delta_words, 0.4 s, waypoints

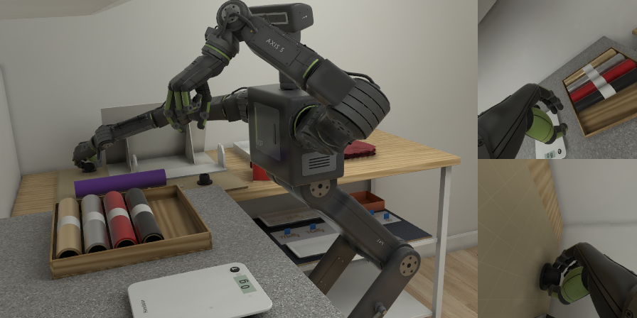R -630 541 1894, -8 71 70, -100 -7 -3, 30, tips 15 24 124, 21 68 125, 4 69 126, -12 62 122, -28 64 109. L -107 204 980, 0 100 0, 92 0 38, 26, tips 15 -26 124, 24 -67 125, 6 -67 125, -10 -40 66, -21 -39 60. Base. Camera 579, -1 28 96, 100 5 0

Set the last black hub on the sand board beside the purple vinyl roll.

R right 9 up 37 near 8 close 15t501517496i499489497m501493498r500500500l500500500 L right 0 tipaway 0 open 1t500500500i500501500r500500499l500500500 B500500500
